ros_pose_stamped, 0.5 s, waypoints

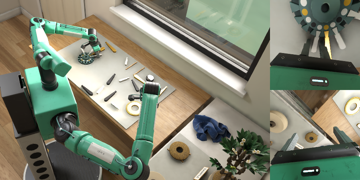R 478 -280 1111, 1 0 -100, 22 98 1, 110. L 469 570 803, 16 0 -99, -1 100 0, 28. Base. Camera 12 -1039 2317, 29 59 -75, 92 -38 6
right_pose: {position: {x: 0.4776, y: -0.2804, z: 1.1107}, orientation: {x: 0.112, y: 0.994, z: 0.003, w: 0.004}}
right_gripper: {position: 0.1100}
left_pose: {position: {x: 0.4692, y: 0.5697, z: 0.8025}, orientation: {x: -0.007, y: 0.997, z: 0.000, w: 0.083}}
left_gripper: {position: 0.0276}
base: {forward: 0.0000, left: 0.0000, turn_left: 0.000}

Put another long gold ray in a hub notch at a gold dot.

right_pose: {position: {x: 0.4778, y: -0.2804, z: 1.1106}, orientation: {x: 0.112, y: 0.994, z: 0.003, w: 0.004}}
left_pose: {position: {x: 0.4721, y: 0.5713, z: 0.8302}, orientation: {x: 0.011, y: 0.997, z: 0.002, w: 0.078}}
